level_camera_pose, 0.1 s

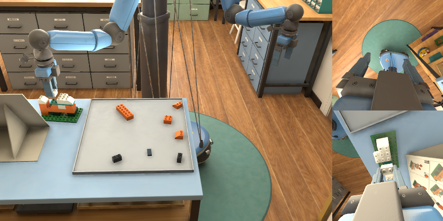R -448 716 1065, 0 100 0, -7 0 -100, 30. L 560 690 1330, 0 100 0, -74 0 -67, 94. Base. Camera 1698, 1 60 80, 100 -2 0
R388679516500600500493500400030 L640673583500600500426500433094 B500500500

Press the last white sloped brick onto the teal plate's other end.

R388680516500600500492500400000
